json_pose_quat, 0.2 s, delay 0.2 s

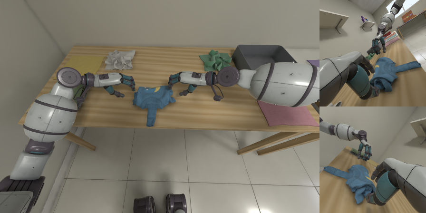R 626 -132 882, 21 39 -90, 40 80 44, 51, tips 21 22 153, 29 93 154, 6 93 155. L 639 139 880, 13 -41 -90, -28 86 -43, 51, tips 21 -22 153, 30 -94 155, 6 -93 154. Base. Head -5 57. Camera 203 -5 1386, 54 -4 -84, -8 -100 0
{"right": {"position": [0.626, -0.132, 0.882], "rotation": [0.058, 0.225, 0.947, 0.221], "gripper": 0.051, "thumb": [0.021, 0.022, 0.153], "index": [0.029, 0.093, 0.154], "middle": [0.006, 0.093, 0.155]}, "left": {"position": [0.639, 0.139, 0.880], "rotation": [0.034, -0.152, 0.963, -0.218], "gripper": 0.051, "thumb": [0.021, -0.022, 0.153], "index": [0.030, -0.094, 0.155], "middle": [0.006, -0.093, 0.154]}, "base": [0.000, 0.000, 0.000], "head": [-0.080, 1.000]}

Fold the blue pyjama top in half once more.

{"right": {"position": [0.602, -0.136, 0.895], "rotation": [0.056, 0.224, 0.948, 0.221], "middle": [0.006, 0.094, 0.154]}, "left": {"position": [0.616, 0.146, 0.893], "rotation": [0.033, -0.152, 0.964, -0.218], "index": [0.030, -0.094, 0.154], "middle": [0.006, -0.094, 0.154]}, "head": [-0.077, 1.000]}
